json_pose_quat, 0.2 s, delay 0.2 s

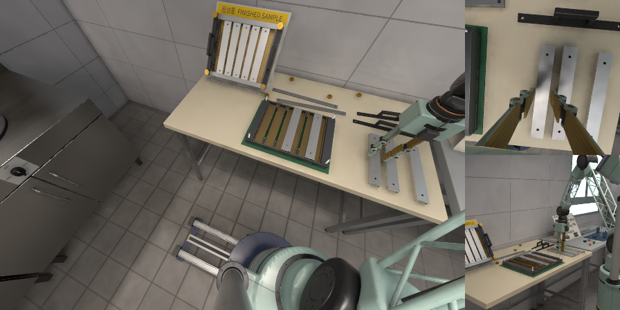R 619 -207 45, 0 0 -100, -3 -100 0, 47. Base. Camera 42 236 634, 47 20 -86, 39 -92 0
{"arm": {"position": [0.619, -0.207, 0.045], "rotation": [0.001, 1.000, -0.014, 0.000], "gripper": 0.047}, "base": [0.000, 0.000, 0.000]}

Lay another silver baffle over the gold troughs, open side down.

{"arm": {"position": [0.618, -0.207, 0.031], "rotation": [0.002, 1.000, -0.014, 0.001]}}
